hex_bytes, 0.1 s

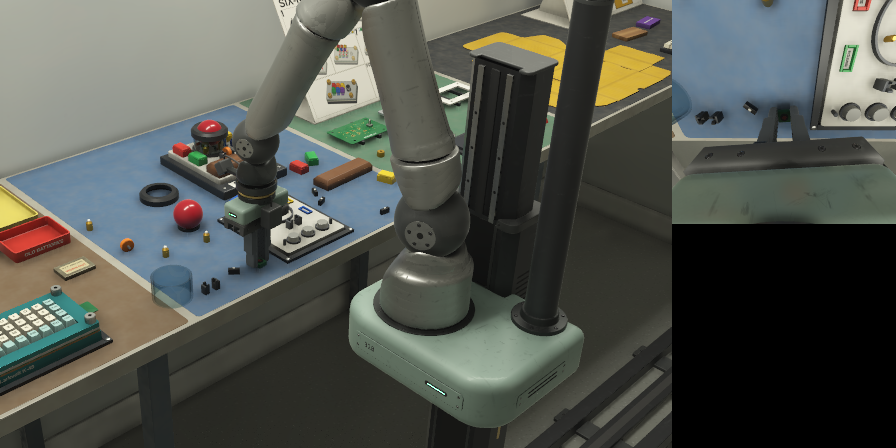R -111 865 1371, 0 100 0, 65 0 76, 17. Base. Camera 883, 2 50 87, 100 -3 0

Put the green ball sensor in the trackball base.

82D83F7A0800800800E3A800800800
